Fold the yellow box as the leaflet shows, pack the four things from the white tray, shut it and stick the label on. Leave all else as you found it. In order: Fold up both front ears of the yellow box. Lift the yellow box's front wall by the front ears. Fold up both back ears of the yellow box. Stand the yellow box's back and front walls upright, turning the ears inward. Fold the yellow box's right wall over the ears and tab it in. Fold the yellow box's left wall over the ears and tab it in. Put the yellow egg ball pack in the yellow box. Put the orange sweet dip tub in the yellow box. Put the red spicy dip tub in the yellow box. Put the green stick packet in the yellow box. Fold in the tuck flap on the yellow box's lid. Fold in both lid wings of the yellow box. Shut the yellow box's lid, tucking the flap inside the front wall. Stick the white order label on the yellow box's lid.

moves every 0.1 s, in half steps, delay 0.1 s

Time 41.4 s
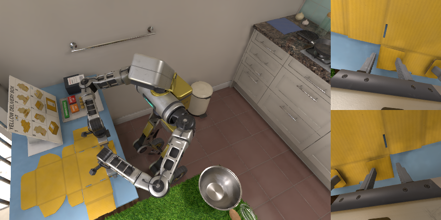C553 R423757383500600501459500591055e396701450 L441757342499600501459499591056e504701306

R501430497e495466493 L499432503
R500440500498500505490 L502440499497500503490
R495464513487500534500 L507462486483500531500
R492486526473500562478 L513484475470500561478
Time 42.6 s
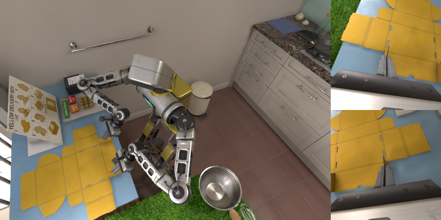C553 R421747387441576473459500591002e396697446 L443747337441576474459500591002e526700300

hold
hold
R492496501511498480500 L496496500508498479500
R485492500520496461500 L494492501519494459500
R483492501523494453500 L495492504522492451500
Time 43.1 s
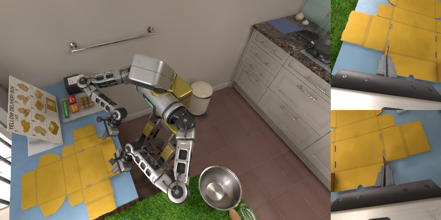C553 R420746387450583477458500591002e396696448 L443746337450583477458500591002e524698300

R486494502523492453500 L501494506523492453500
R487498501525492452500e496484526 L503496507523490453500
R487500501526492454500 L504498509525490452500
R487502501528490453500 L504502509525490452500
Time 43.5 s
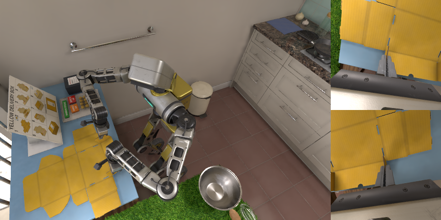C553 R416744387483598491453500588002e394691457 L442744339483598491453500588003e512693302

R489506500528490453500 L506504508526490454500
R490508498528490455500 L506508508528490453500
R490512498530490454500 L506512508528490455500
R492518497531492456500 L505516507530490454500e453506527
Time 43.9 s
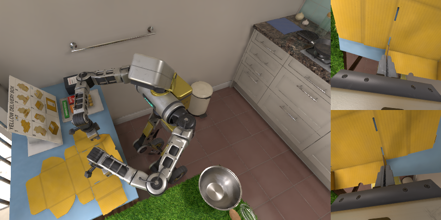C553 R414744387513599508447501585002e394692454 L443744340513599508447500585002e501693306

R492522497531492456500 L504520505530492454500e448498531
R494528496532492458500e521514428 L503526503531494456500e446502537
R494530496529494461500e524504426 L503528501526494460500e448508540
R497526499517496479500e517504453 L502524499514496477500e468510527
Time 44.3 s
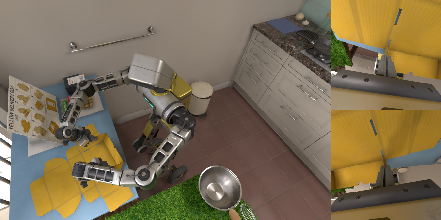C553 R411746385548581533442501581002e398695440 L443746341548581534442500582002e490693314

R501520502505498496524 L502518499502498495524e492504506
L503516501e503504497
hold
hold
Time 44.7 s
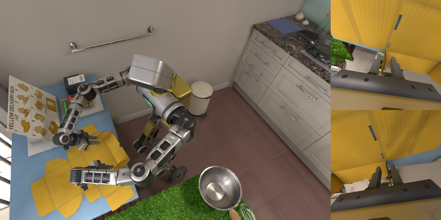C553 R411749385553576538441501581026e400696434 L443749341553576538441500581026e486694317

R492498497498500505508 L495498493497500503508
R456490484486500519500e494464501 L472492460486500519500
R414484474476500535509e491448510 L451486423476500535509
R392492488470500541500e485462535 L459492400470500541500
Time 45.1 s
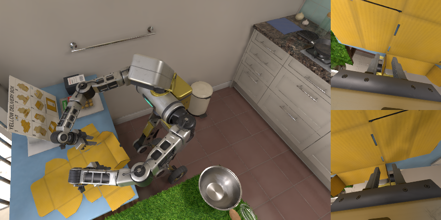C553 R404747383544584532441500581043e399693434 L439747335544584532441500581043e486693317

R388508509470500541508e481476561 L476508390468500542508
R388516523470500541500e480484574 L487518386468500542500
R392516523470500541505e484490574 L493516389469500540505
R413516521475500533500e489498559 L496514410475500533500
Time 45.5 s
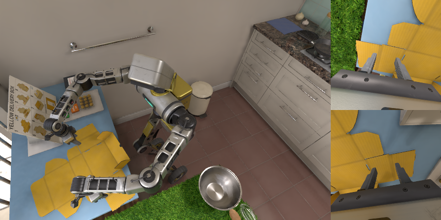C553 R380749385515598511441500581056e395686445 L434749311515598511441500581056e496687309

R439510516482500523500 L496510436483500525500
R469506509490500513500 L499506468490500513500
R490502502
hold
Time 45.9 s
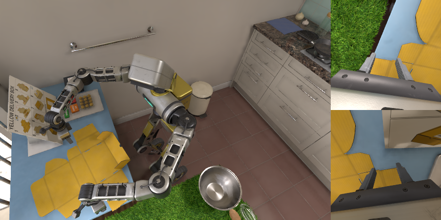C553 R368751388500600500441500581056e394686455 L433751299500600500441500581056e505687304

L500502500
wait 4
L500502500
hold
hold
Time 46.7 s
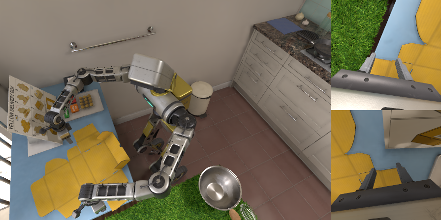C553 R368751388500600500441500581056e394686455 L433751299500600500441500581056e505687304

hold
R493528494 L491526495
R486552489 L485550491
R490548491 L489546494
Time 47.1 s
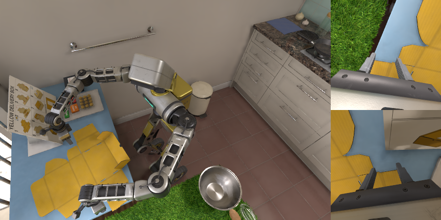C553 R368755387500600500441500581056e394687454 L432755299500600500441500581056e504688305

R498524496 L496526500
R503508497 L496510506
R502504495 L492504508
R502502495 L492502508
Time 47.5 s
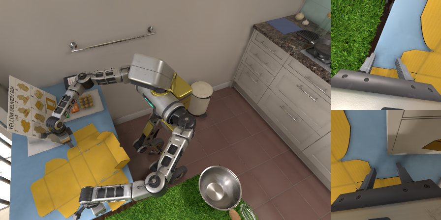C553 R367760386500600500441500581056e395691451 L431760299500600500441500581056e501692306

R503500497 L493500509
L494492507
L494480507
L492464512
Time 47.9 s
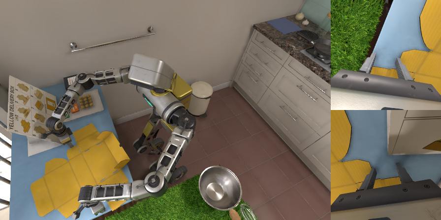C553 R367760386500600500441500581055e395691451 L430759299501600499441501581055e501691306

L486456519
L478454529e487474506
L470454541e479476511
L462464554e468482516
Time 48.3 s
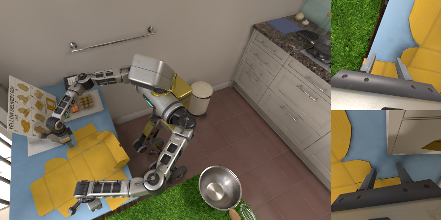C553 R367760386500600501441499581055e395691451 L428750302500600499441501580054e500687307

L457480560
L458500558
L460508554
L463524551
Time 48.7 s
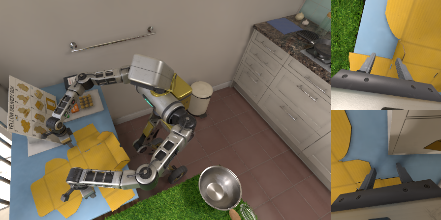C553 R367760386500600500441500581056e395691451 L419746315500600500441500581056e492685311

L467538545
L475554533
L485562520
R503500497 L493540509
